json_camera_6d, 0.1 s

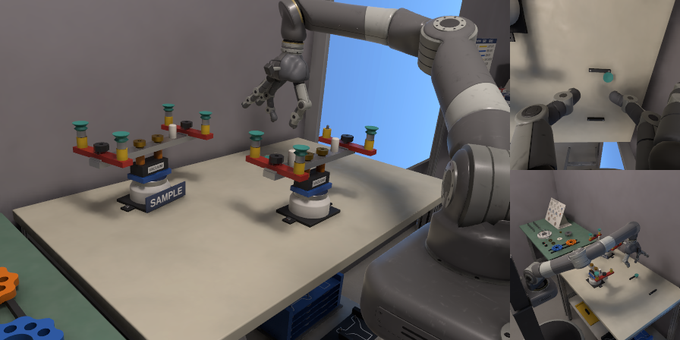R 81 -149 1191, -10 93 37, -72 -32 62, 48, tips 0 -37 176, 30 123 158, 0 35 178, -30 125 157. Base. Camera 428, 6 -94 -34
{"arm": {"position": [0.081, -0.149, 1.191], "rotation": [-0.687, 0.203, -0.697, -0.720, -0.320, 0.616], "gripper": 0.048, "thumb": [0.000, -0.037, 0.176], "index": [0.030, 0.123, 0.158], "middle": [0.000, 0.035, 0.178], "ring": [-0.030, 0.125, 0.157]}, "base": [0.000, 0.000, 0.000]}

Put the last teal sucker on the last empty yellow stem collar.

{"arm": {"position": [0.063, -0.129, 1.223], "rotation": [-0.578, 0.247, -0.778, -0.810, -0.295, 0.507], "gripper": 0.049, "thumb": [0.000, -0.037, 0.176], "index": [0.030, 0.126, 0.156], "middle": [0.000, 0.035, 0.178], "ring": [-0.030, 0.124, 0.157]}, "base": [0.000, 0.000, 0.000]}
